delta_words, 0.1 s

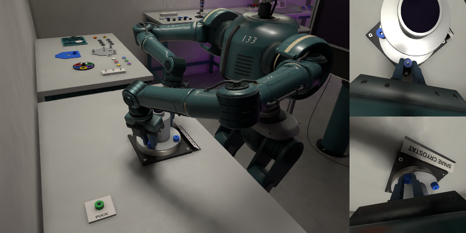R -19 536 862, -14 96 -26, 87 0 -49, 21. L -69 536 733, 14 96 25, 87 0 -49, 21. Base. Camera 593, 1 51 86, 100 -2 0

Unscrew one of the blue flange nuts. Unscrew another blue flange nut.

R left 2 ccw 27 close 21 L right 2 ccw 27 close 20 B500500500
